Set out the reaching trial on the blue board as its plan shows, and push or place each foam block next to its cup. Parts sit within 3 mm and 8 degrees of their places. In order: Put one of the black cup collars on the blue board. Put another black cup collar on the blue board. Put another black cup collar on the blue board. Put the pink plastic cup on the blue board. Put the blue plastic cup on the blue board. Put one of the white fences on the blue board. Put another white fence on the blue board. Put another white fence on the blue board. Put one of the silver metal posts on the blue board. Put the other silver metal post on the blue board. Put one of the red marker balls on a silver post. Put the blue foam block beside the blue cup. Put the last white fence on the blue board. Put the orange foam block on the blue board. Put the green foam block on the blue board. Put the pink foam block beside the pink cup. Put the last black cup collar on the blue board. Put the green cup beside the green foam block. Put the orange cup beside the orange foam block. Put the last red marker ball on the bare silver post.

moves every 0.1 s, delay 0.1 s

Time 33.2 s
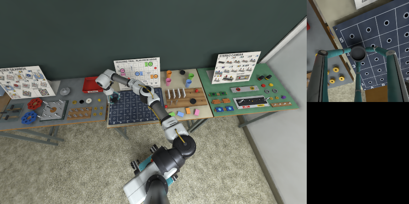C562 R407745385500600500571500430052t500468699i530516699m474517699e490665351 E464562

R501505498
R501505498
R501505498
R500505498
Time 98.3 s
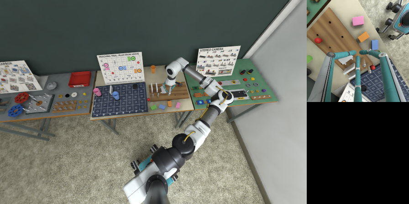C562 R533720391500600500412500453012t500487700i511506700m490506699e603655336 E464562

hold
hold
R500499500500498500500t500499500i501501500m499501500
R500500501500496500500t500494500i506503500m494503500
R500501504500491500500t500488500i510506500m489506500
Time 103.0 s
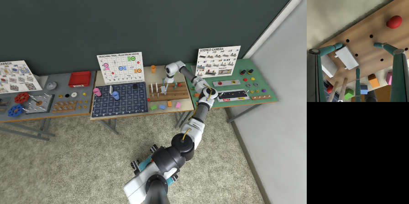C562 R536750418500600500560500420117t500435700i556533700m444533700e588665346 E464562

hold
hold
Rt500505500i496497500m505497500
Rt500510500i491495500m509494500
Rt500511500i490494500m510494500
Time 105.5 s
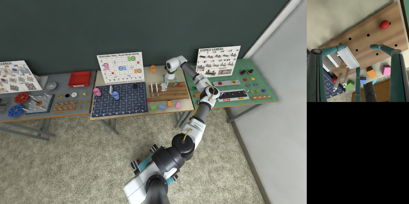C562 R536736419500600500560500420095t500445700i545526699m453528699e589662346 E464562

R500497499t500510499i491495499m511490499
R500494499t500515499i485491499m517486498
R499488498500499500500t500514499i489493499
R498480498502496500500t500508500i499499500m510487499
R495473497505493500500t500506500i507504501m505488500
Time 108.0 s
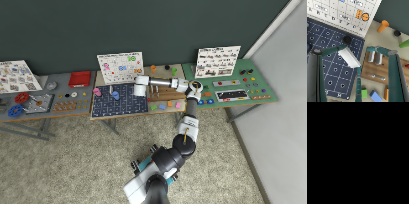C562 R471719402494576564600509499082t500447699i532519698m457530699e564662359 E464562

R462500466514489490500t500503500i509505501m501491500e455502509
R463500465515489490500t500503500i508504501m501494500e450500507
R464500464514490489500t500502500i506503500m502496499e448493507
R466501463514490489500i504502500m503497500e444483505
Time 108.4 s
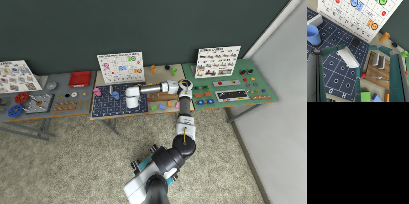C562 R458718393493566575599497512092t500445699i541524699m453528700e549663362 E464562

R467501462514491488500t500505500i498499500m508493500e438474503
R469502461514491488500t500510499i491495499m514490499e434472498
R471504460514492488500t500514499i486492499m518487498e429471493
R473508460513493488500t500512499i492496499m514488498e426473487
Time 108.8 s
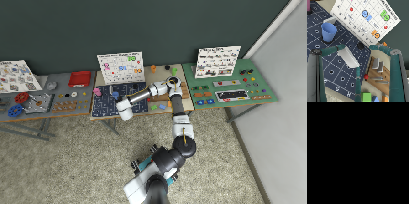C562 R448718382492555583596482521091t500446699i541523699m454528699e529657363 E464562

R477513463513493488500t500508500i501501500m507488499e427477482
R480517466512494488500t500505500i508505501m503489500e429482477
R486522473511495489500t500503500i509505501m501491500e437487476
R491523481510496491500t500503500i507504500m502494500e448494477
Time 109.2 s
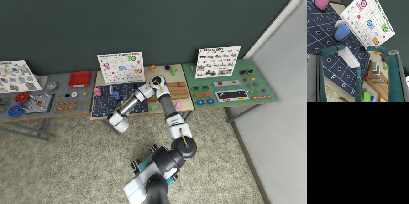C562 R440722371491543590591466525087t500446699i537521699m454528699e505649358 E464562

R495523488508497492500t500502500i505503500m503496500e460498481
R498520494506497494500e472502485
R499516496t500506500i497498500m508494499e481502489
R500512498t500511500i490494500m514491499e487499492
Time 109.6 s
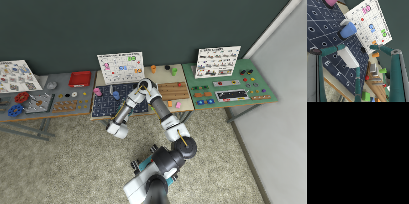C562 R438729367491535593586455525095t500445699i544526699m452527699e490648352 E464562

R500507498t500514499i487493499m517488498
R500503499t500511499i494497499m512489499
Rt500507500i503502500m506489500
Rt500504500i508504501m503490500
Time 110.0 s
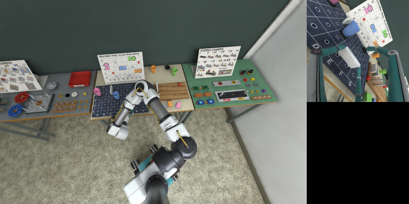C562 R438732366491533594585453525083t500447699i533519698m456530699e487647350 E464562

Rt500503500i509505501m501492500
Rt500502500i507504500m502494499
R500499499t500502500i505503500m502497500
R499498501498501500500t500503500i501501500m505496500e501493500
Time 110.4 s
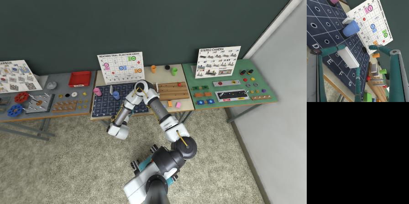C562 R438732366491534594585453525093t500445699i543525699m452528699e487647350 E464562

R499498502496501500500t500508500i495497500m511493500e503488501
R499497503494501501500t500512500i488493499m516489499e504483500
R500499502495501501500t500514499i488493499m516487498
R500501501t500510500i496498500m510488499
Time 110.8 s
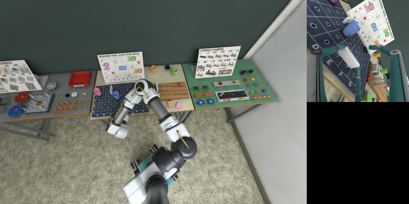C562 R438732367491537593585454526088t500446699i538522699m455529700e487644350 E464562

R500504499498501500500t500506500i505503501m505489500
R499504499t500504500i509505501m502490500
R499504499t500503500i508504500m501493500
R499505498t500502500i506503500m502495500
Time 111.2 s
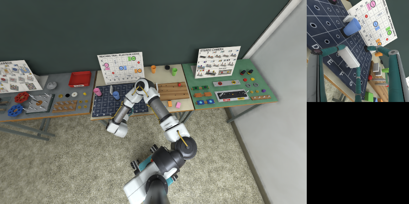C562 R438734368492540591586456526089t500446699i538522699m454528700e487644350 E464562

R500506498t500502500i505503500m502496500
R500506499t500504500i499500500m505493499
R500505499t500509500i493496500m511490499
R500504499t500514499i486492499m517486498
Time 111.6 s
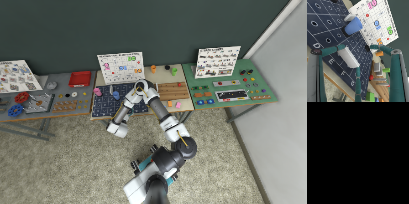C562 R438736368492540591586456527094t500445699i544526699m453528700e487645350 E464562

R500504499t500513499i490494499m514487498
R500503499t500509500i499500500m509488499
R500503499t500505500i507504501m504489500
R500502499t500503500i509505501m502491500
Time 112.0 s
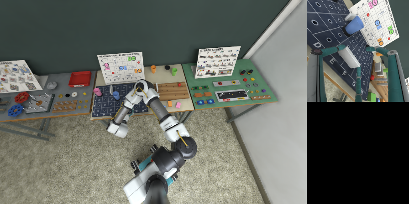C562 R438737368492540591586456526083t500447699i533519699m456530699e486646350 E464562

R500499499t500502500i509505500m500493500
hold
hold
hold
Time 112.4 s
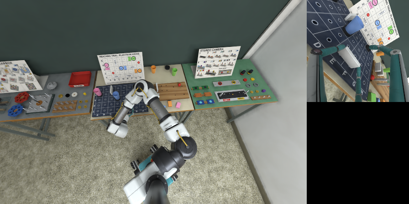C562 R438737368492540591586456527093t500446699i543525699m455530699e486646350 E464562

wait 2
R500499499t500502500m501496500
R500498499t500501500m500499500
Rt500499500m499500500
Rt500498500i502501500m499501500
Rt500498500m498501500
R500498498t500497500i503502500m497501500
R500497495t500494500i508505500m494502500
R500496489t500492500i510506500m492503500
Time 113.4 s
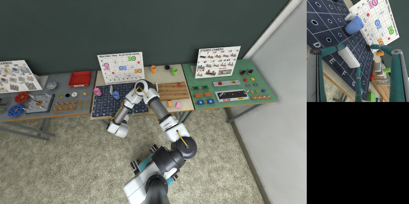C562 R438737368492540591586456527099t500443699i546527699m453531699e487646350 E464562

R501492480m493502500e487489491
R502487473500500501500e484485488
R501482478498502505500m498499500e492483492
R501480487496505509500
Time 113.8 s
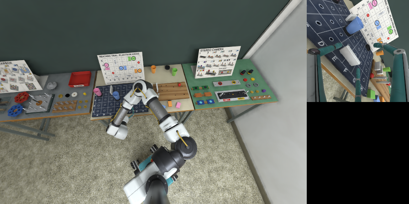C562 R438735363492540591586456527117t500435699i556532699m444533700e483644347 E464562

R500479499494507513500
R500478505493508516500
R500479509493509516500
R499479511493509517500
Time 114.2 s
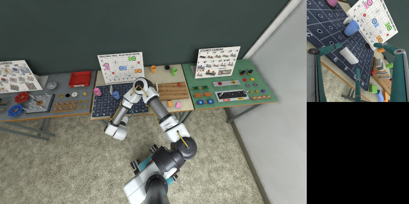C562 R438730361492544589592468524117t500435699i556533699m444532700e487640349 E464562

R499482514493509516500
R499484516493509516500
R500487518492510516500
R501488520492510516500
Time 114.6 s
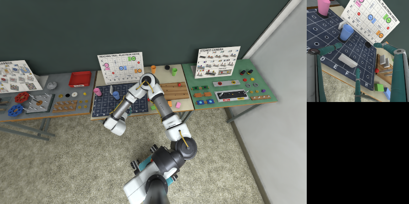C562 R438724366493550586598488515117t500435699i556533699m444532700e496637354 E464562

R502490521492510516500
R503492521493510516500
R504493521493511516500
R504494521493511516500
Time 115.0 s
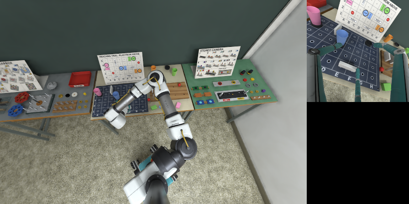C562 R438722372493556582600506504117t500435699i556533699m444532700e506636358 E464562

R505495521493512515500
R506496521492512515500
R507496521492512515500
R508497521492512515500
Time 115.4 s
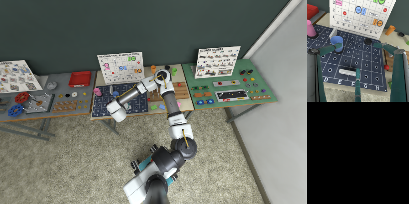C562 R440721379493562578597523490117t500435699i556533699m444532700e516638361 E464562

R508497521493513514500
R509497521493513514500
R509497520493514514500
R510497520493514514500
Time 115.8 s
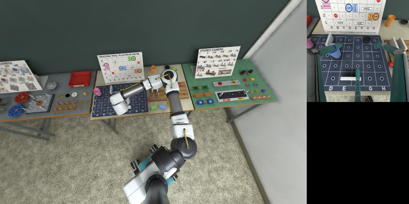C562 R442721386494567574589537474117t500435699i556533699m444532700e525640362 E464562

R511498520492514514500
R511498520492514514500
R513498520492515514500
R513498519493515513500
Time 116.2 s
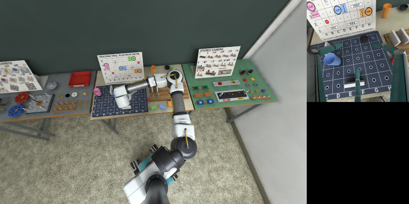C562 R446721392494573569577547457117t500435699i556533699m444532700e533643363 E464562

R513498519493516513500
R513497519493516512500
R514497519493516512500
R515497518492516512500
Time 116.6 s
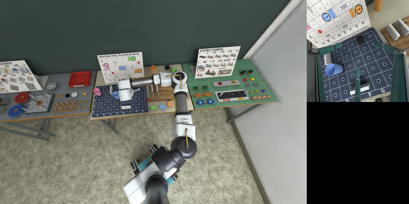C562 R450721398495577563561553441117t500435699i556533699m444532700e540645363 E464562

R516498518492516512500
R516498517492517512500
R517498517493517511500
R517498516493518511500
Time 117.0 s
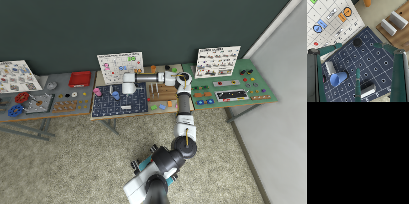C562 R455721404495582557542554427117t500435699i556533699m444532700e547648363 E464562

R518498516493518511500
R518498516492518511500
R519498516492518510500
R519497515492519510500
